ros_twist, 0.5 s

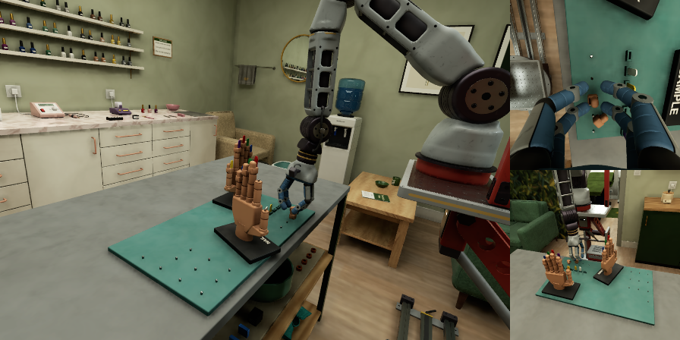R 563 118 60, 10 13 -99, 100 1 10, 17, tips 18 -16 146, 18 16 147, -18 16 147, -18 -16 146. Camera 269 859 412, 49 -82 -30, -84 -53 9

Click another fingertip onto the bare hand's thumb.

twist: {linear: {x: 0.000, y: 0.002, z: -0.022}, angular: {x: 0.01, y: 0.00, z: -0.01}}
gripper: {position: 0.001}
thumb: {thumb_x: 0.000, thumb_y: 0.015, thumb_z: 0.001}
index: {index_x: 0.000, index_y: -0.016, index_z: 0.000}
middle: {middle_x: 0.000, middle_y: -0.006, middle_z: 0.000}
ring: {ring_x: 0.000, ring_y: 0.004, ring_z: 0.001}
